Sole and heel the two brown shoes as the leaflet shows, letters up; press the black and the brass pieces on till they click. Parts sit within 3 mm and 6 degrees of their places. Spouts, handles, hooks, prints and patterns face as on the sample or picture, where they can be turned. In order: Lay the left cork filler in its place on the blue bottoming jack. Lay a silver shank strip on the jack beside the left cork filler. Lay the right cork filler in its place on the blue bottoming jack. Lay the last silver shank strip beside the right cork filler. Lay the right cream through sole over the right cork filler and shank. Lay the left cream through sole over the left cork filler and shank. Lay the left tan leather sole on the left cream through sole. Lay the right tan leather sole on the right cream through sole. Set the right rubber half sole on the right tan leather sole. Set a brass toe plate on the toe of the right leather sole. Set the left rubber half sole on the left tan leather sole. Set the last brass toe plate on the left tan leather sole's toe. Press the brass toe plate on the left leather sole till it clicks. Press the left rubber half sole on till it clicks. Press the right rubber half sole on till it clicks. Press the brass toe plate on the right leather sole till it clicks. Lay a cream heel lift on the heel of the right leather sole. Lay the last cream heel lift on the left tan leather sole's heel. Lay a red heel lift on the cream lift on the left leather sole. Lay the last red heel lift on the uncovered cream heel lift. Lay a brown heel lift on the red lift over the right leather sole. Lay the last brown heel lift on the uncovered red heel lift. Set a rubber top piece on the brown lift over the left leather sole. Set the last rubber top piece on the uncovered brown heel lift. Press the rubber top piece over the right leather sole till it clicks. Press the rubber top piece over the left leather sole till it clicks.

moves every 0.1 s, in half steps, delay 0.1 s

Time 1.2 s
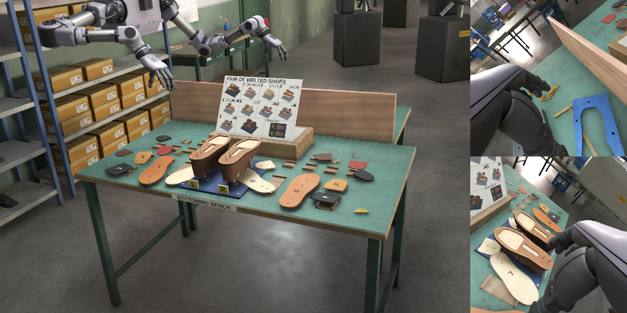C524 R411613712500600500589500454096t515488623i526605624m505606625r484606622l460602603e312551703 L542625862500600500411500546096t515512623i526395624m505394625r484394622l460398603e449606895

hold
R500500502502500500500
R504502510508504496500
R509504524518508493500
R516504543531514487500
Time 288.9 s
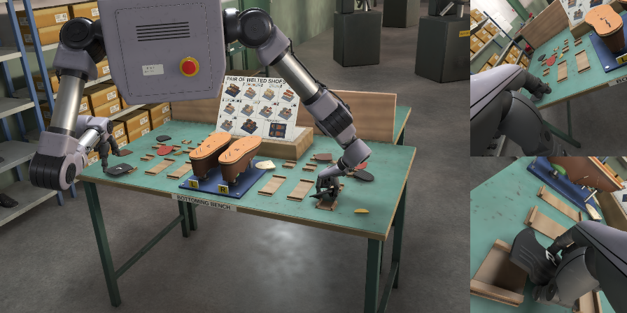C524 R571707622499600501421498562021t516522625i523573627m505545569r489540562l473538557e561607556 L375653613499599516487516402096t515510624i525400626m505396626r489460566l473463559e376609501

Rt500533488m500500497r500500497l500500498
R508502492t499516495m500500497l500500498
Rt498507498m500500497r500501497l500501498
Rm500500497l500501498
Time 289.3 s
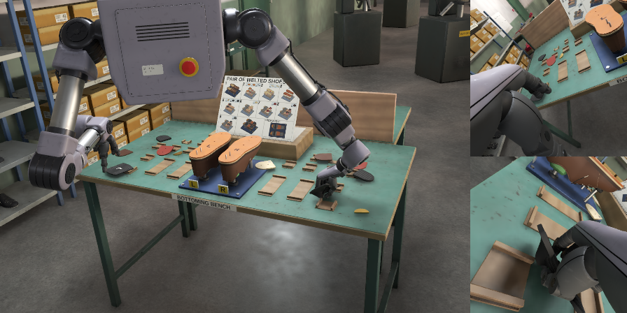C524 R570707622498600502422498562000t517546619i522561624m505545565r489540559l473538554e560607556 L375652613499599516487516402096t515510624i525400626m505396626r489460566l473463559e375609501

Ri498476488r500501498l500501498
Rt498508496r500501499
R508498492
Rr500502499l500501499
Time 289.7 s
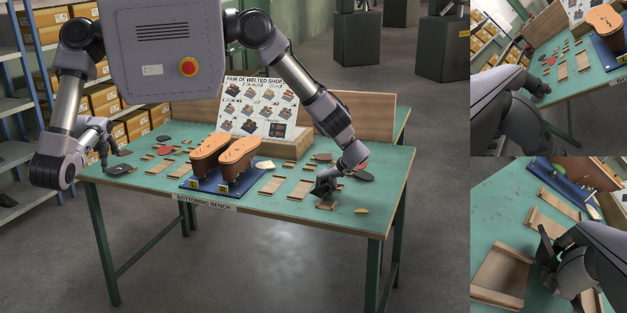C524 R570707622498600502422498562000t516545620i522561624m505545563r488542556l473539552e560607556 L375652613499599516487516402096t515510624i525400626m505396626r489460566l473463559e375609501

hold
hold
R510496492t497506498i499480492l500501500
R510492492t496504498i499482492
R510488492t496503499i499483493
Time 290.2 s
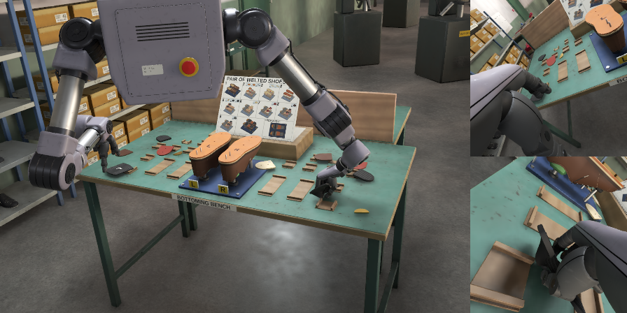C524 R570707622499600502422498562000t516545620i522561624m505545563r488543556l472540551e560607556 L375652613499599516487516402096t515510624i525400626m505396626r489460566l473463559e375609501

R508482492t497503499i499481492
R508476492t497503499
R502472500t501509498i500491497
R500472504t502508498i500497500
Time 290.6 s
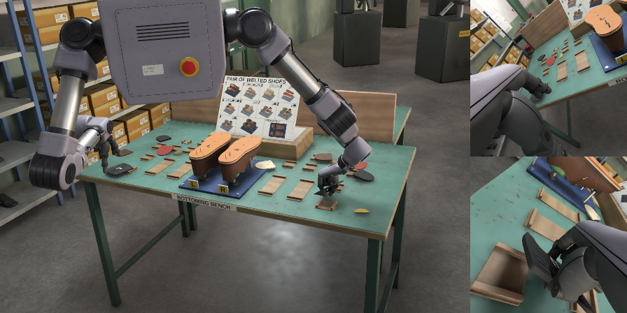C524 R571704621499600501421499562000t510540621i521552621m505545562r488543556l472540551e563605553 L375653613499599516487516402096t515510624i525400626m505396626r489460566l473463559e375609501

R500472500i500499500
R500476498t503509498i500497499
R498482500i500495499
R498490502t502508498
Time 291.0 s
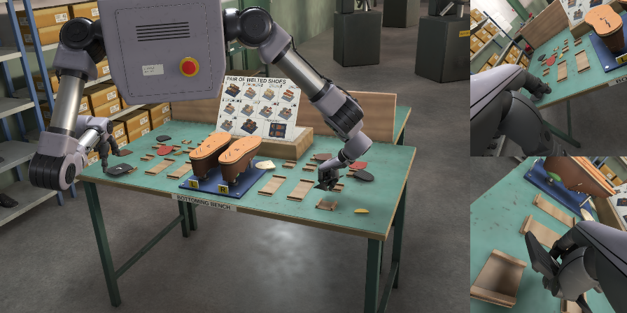C524 R571698621499600501421499562000t510541622i521552622m505545563r488543556l472540551e566602549 L375653613499599516487516402096t515510624i525400626m505396626r489460566l473463559e375609501

R500496500t502509497i500494498
Rt502510497i500494497
hold
R500498500
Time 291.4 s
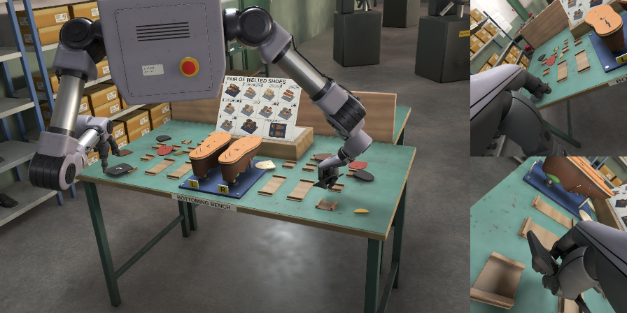C524 R571697621499600501421499562000t510541622i521552622m505546563r488543556l472540551e567601548 L375653613499599516487516402096t515510624i525400626m505396626r489460566l473463559e375609501

R500480502i500495498
R498462506500504500500
R487450521498520500500
R474448541500538500500
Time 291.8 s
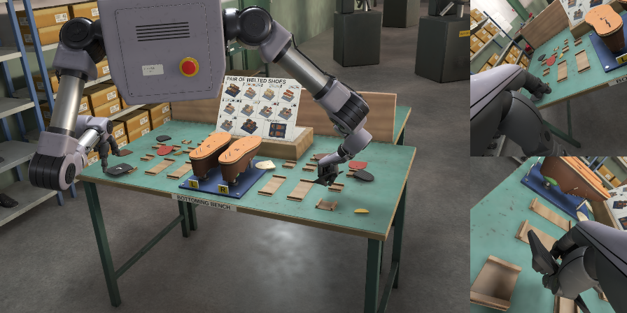C524 R571693622499600501422499563000t510541622i521552622m505546563r488543556l472540551e570598547 L375653613499599516487516402096t515510624i525400626m505396626r489460566l473463559e375609501

R461448558500552500500
R453450568500560500500t502512496i499493497
R451452572502564500500t502514495i499491496
R451454574502564500500t503516494i499489495
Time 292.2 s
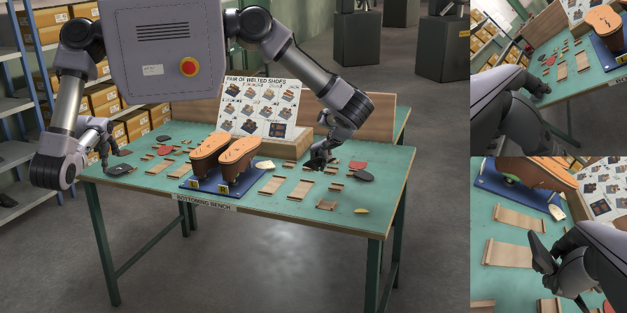C524 R562680635499600500453500588000t510542622i521552622m505546563r488543556l472540551e567600540 L375653613499599516487516402096t515510624i525400626m505396626r489460566l473463559e376609501

R451452576502566500500
R453452576502566500500t503516494
R453452576500568498500
R455452574500566498500t504516494
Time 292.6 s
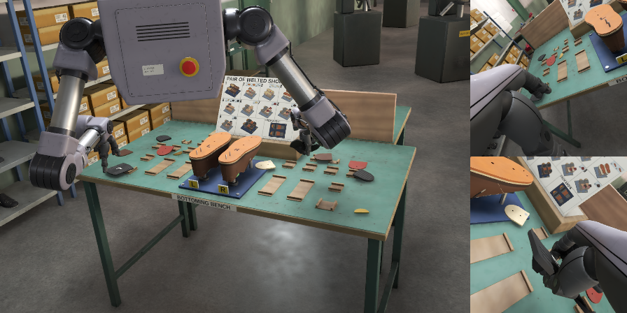C524 R553671649499600501494498600000t510543622i521550622m505546563r488543556l472540551e553611544 L375653613499599516487516402096t515510624i525400626m505396626r489460566l473463559e376609501

R457456568500560498500t504515494
R461464558498552498500
R468472547498542500500
R477480533498530500500
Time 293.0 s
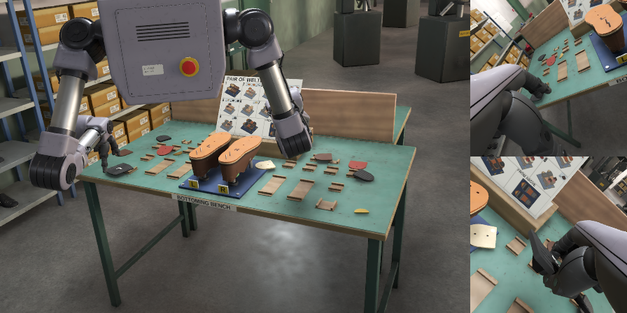C524 R543661665500600502541498591000t510543622i521550622m505546563r488543556l472540551e526623562 L375653613499599516487516402096t515510624i525400626m505396626r489460566l473463559e376609501

R489490518500516498500t503512496i500495498
Rt502509497i500498499
hold
hold
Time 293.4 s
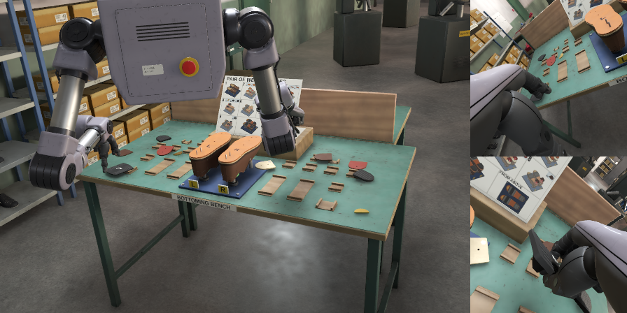C524 R541659668501600502550498587000t510543622i521550622m505546563r488543556l472540551e521624565 L375653613499599516487516402096t515510624i525400626m505396626r489460566l473463559e376609501

Ri500496499
hold
hold
Ri500495498
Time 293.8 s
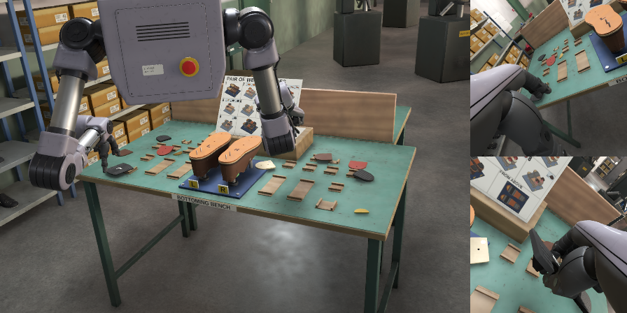C524 R541659668501600502550498587000t510543622i521551623m505546563r488543556l472540551e521624565 L375653613499599516487516402096t515510624i525400626m505396626r489460566l473463559e375609501

hold
hold
R502500500 B502503500
Rt502510496 B507512500
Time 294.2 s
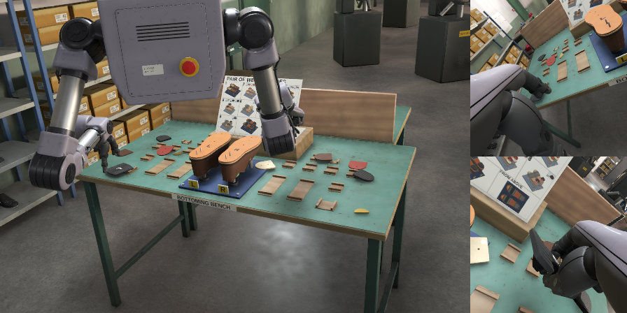C524 R541659668501600502550498587000t510543622i521551623m505546563r488543556l472540551e521624565 L375653613499599516487516402096t515510624i525400626m505396626r489460566l473463559e375609501

B514525500
B521537500
B526545500
R498500500 B529550500
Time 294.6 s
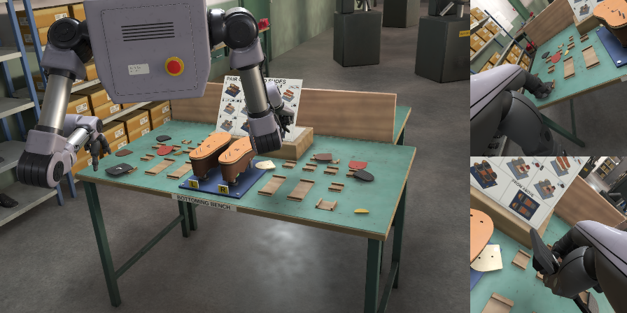C524 R529659674501600502550498587000t510543622i521551623m505546563r488543556l472540551e512624570 L363653619499599516487516402096t515510624i525400626m505396626r489460566l473463559e366609506

B529550500
B527547500
R502500500498500500500 B523540500
R502500500 B517530500
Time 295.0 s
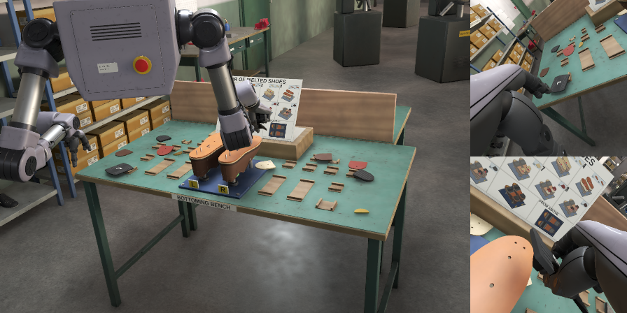C524 R507659685501600502550498587000t510543622i521551623m505546563r488543556l472540551e490624581 L341653631499599516487516402096t515510624i525400626m505396626r489460566l473463559e344609517

B510518500
hold
hold
hold
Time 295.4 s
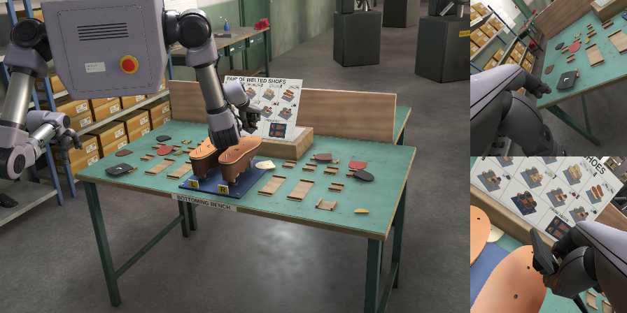C524 R500659688501600501550499587000t510543622i521551623m505546563r488543556l472540551e480624586 L334653634499599516487516402096t515510624i525400626m505396626r489460566l473463559e334609522

hold
hold
hold
R502516500
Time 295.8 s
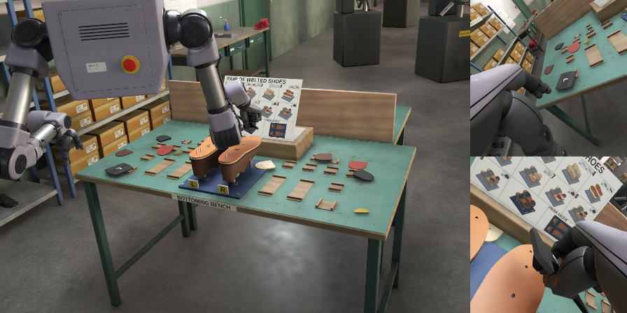C524 R501659688501600501550499587000t510543622i521551623m505546563r488543556l472540551e481624586 L335653634499599516487516402096t515510624i525400626m505396626r489460566l473463559e335609522

R502534500i500496498
R500542498
R500538500
R500522500
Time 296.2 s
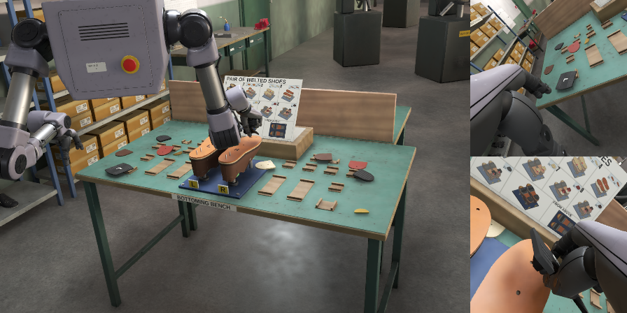C524 R501666688501600501550499587000t510543622i521551623m505546563r488543556l472540551e480624585 L335653634499599516487516402096t515510624i525400626m505396626r489460566l473463559e335609522

hold
hold
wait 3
R502498500
hold
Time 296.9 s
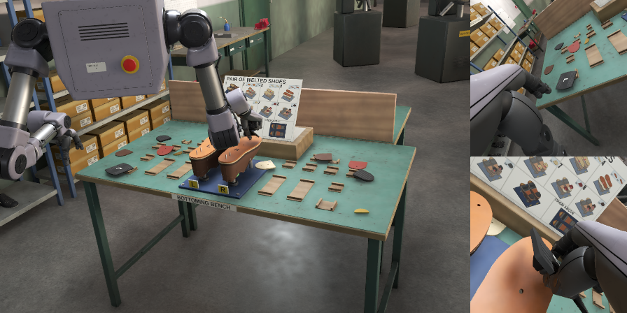C524 R501668688501600501550499587000t510543622i521551623m505546563r488543556l472540551e480624585 L335653634499599516487516402096t515510624i525400626m505396626r489460566l473463559e335609522

hold
hold
R498508500
R498518502502500500500
R498520502
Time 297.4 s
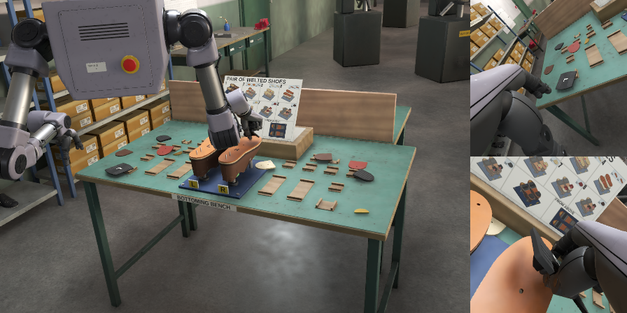C524 R501669688501600501550499587000t510543622i521551623m505546563r488543556l472540551e480624585 L335653634499599516487516402096t515510624i525400626m505396626r489460566l473463559e335609522

R498514500t501507498i500497499m500499500
R500506500t500502499i500499499m500499500
R500502500t500499500i500501500m500500501
Rm500500501
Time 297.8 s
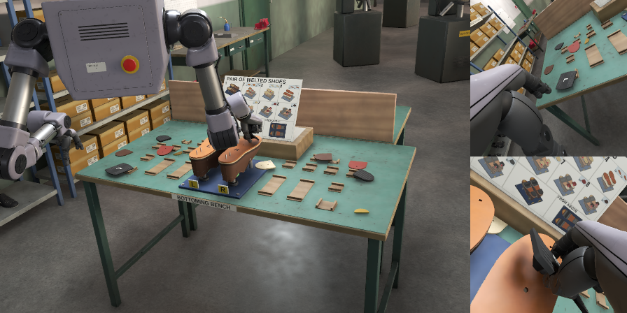C524 R501671688501600502550498587000t510542622i521552623m505546563r488543556l472540551e479624585 L335653634499599516487516402096t515510624i525400626m505396626r489460566l473463559e335609522

Rm500500501
Rt500501499i500500499m500500499
Rt500500499i500501499m500500499
hold
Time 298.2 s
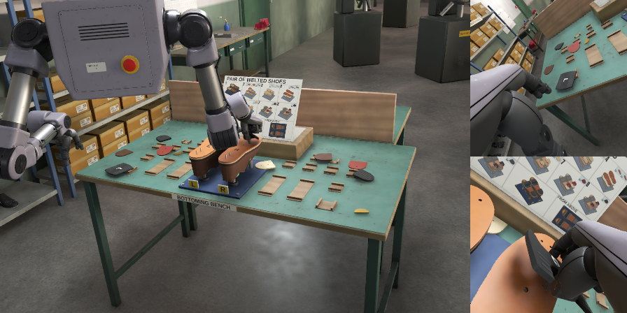C524 R501671688501600502550498587000t509538622i521555623m505547563r488543556l472540551e479624585 L335653634499599516487516402096t515510624i525400626m505396626r489460566l473463559e335609522

Rt501502499m500500501
Rt502498500i500503501m500500502r500499502l500499502
Rt505495501i501506502m500497506r500499505l501498505
Rt506493501i501508502m500497510r500499505l501498506
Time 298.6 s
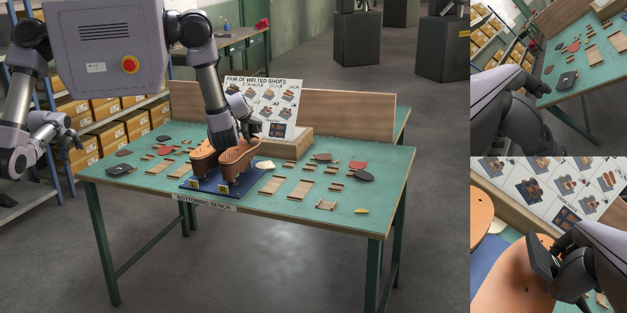C524 R501671688501600502550498587006t511532623i522561625m505546564r488542558l472539553e479624585 L335653634499599516487516402096t515510624i525400626m505396626r489460566l473463559e335609522

Rt506495501i500507501r500499505l500499505
Rt505494500i501506500m500498509r500499505l500499503
Rt503496500m500500508r500499504l500500502
Rt502495500i500503499m500500502r500499503
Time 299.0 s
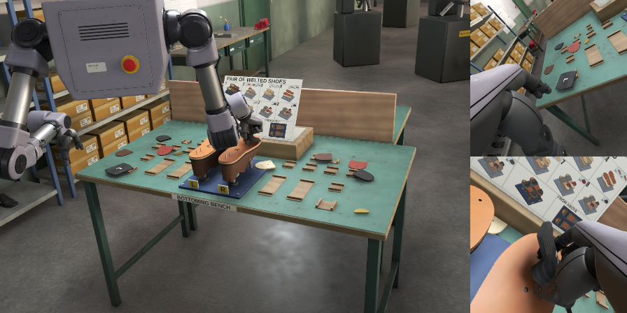C524 R501671688501600502550498587018t517524624i523572626m505543575r489541563l473538558e479624585 L335653634499599516487516402096t515510624i525400626m505396626r489460566l473463559e335609522

Rt500494500i500503499m500501498r500499502l500500501
hold
Rt498504500i500496500
Rt499514498i499487498m500500497r500500498l500500499
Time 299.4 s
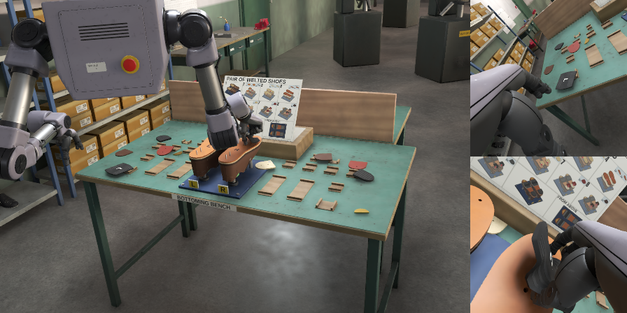C524 R501671688501600502550498587028t517517624i523577625m505544574r489540566l473538559e479624585 L335653634499599516487516402096t515510624i525400626m505396626r489460566l473463559e335609522

Rt499522496i498479496r500500497l500500497
Rt501523494i498477494m500500497
Rt501511498i499488497l500500499
Rt500495501i500503500m500500501r500500501l500500501
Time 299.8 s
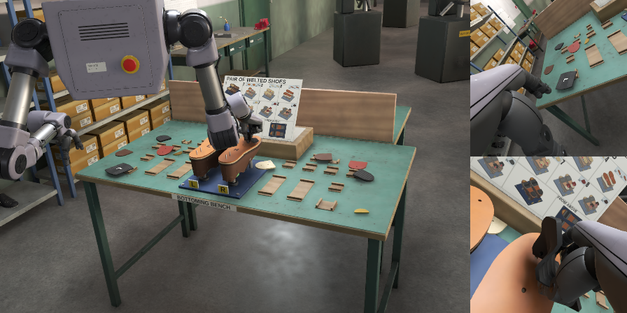C524 R501671688501600502550498587000t516538620i522559622m505544571r489540563l473538557e479624585 L335653634499599516487516402096t515510624i525400626m505396626r489460566l473463559e335609522

Rt499485503i501514503l500500502
hold
Rt500492501r500500501
hold
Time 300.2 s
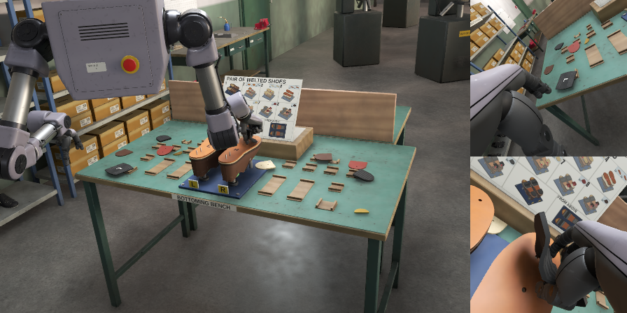C524 R501671688501600502550498587016t515526623i523570625m505544573r489540564l473538558e479624585 L335653634499599516487516402096t515510624i525400626m505396626r489460566l473463559e335609522

Ri500501500
Ri500501500
Ri500501500
Rt500497501i500504500
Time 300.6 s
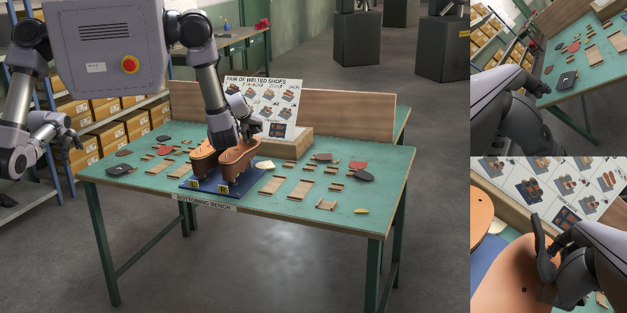C524 R501671688501600502550498587019t516524623i523572625m505544573r489540565l473538559e479624585 L335653634499599516487516402096t515510624i525400626m505396626r489460566l473463559e335609522

hold
Rt500497500
Rt500499500
Rt500495500i500504500
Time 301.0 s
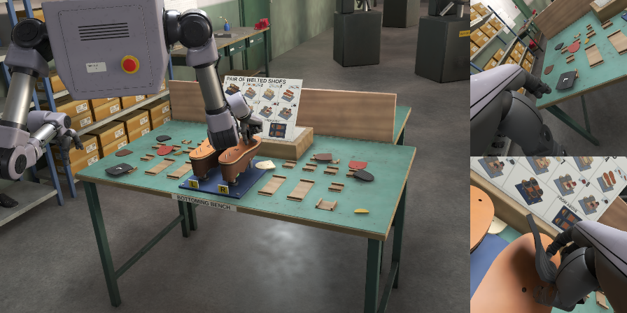C524 R501671688501600502550498587024t516520624i523576625m505544573r489540565l473538559e479624585 L335653634499599516487516402096t515510624i525400626m505396626r489460566l473463559e335609522

Rt500493501i500505501m500500501r500500501l500500501
Rt500492501i501505501
Rt500493501i500501501m500500501
Rt500493500i500501500m500500501
